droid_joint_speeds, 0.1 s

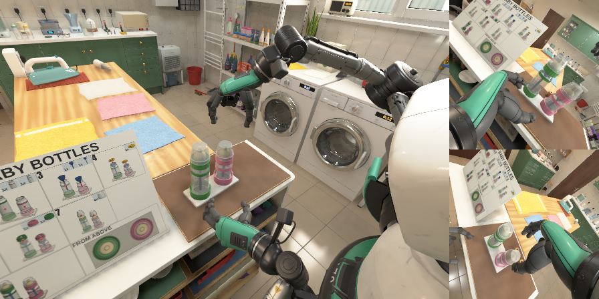R joints 137 63 -101 115 100 -69 26, 475 -169 1142, 2 1 -100, 88 47 3, 72, tips 15 3 124, 24 90 126, 6 90 125, -10 40 66, -22 39 60. L joints 36 25 -79 137 -37 -90 144, 388 -66 960, 62 -71 -34, -75 -66 0, 70, tips 15 -5 125, 24 -90 126, 6 -90 126, -10 -41 66, -22 -39 60. Torso joints 230. Base. Camera 198 234 1420, 46 -64 -61, -78 -62 6

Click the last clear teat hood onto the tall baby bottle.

[0.01, 0.13, 0.04, 0.04, 0.06, -0.06, -0.11, 0.25, 0.000, 0.000, 0.000, 0.000, 0.000, 0.000, 0.000, 0.000, 0.000, 0.000, 0.000, 0.000, 0.000, 0.000, 0.000, 0.00, -0.01, -0.01, -0.01, -0.01, -0.01, -0.01, 0.27, 0.000, 0.000, 0.000, 0.000, 0.000, 0.000, 0.000, 0.000, 0.000, 0.000, 0.000, 0.000, 0.000, 0.000, 0.000, 0.000, 0.000, 0.000, 0.00]
